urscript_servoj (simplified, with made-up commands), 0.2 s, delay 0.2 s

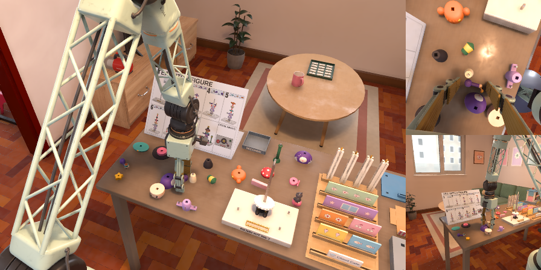R joints 7 33 130 0 17 74, 597 -67 27, 0 0 -100, -99 -17 0, 83. Torso joints 13. Camera -125 -415 956, 70 27 -66, 38 -92 3
servoj([0.1163, 0.5753, 2.2701, -0.0057, 0.2966, 1.2932])
rq_move(135)
set_torso([0.013])

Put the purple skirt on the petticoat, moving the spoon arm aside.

servoj([0.1163, 0.5752, 2.2707, -0.0059, 0.2954, 1.2934])
rq_move(181)
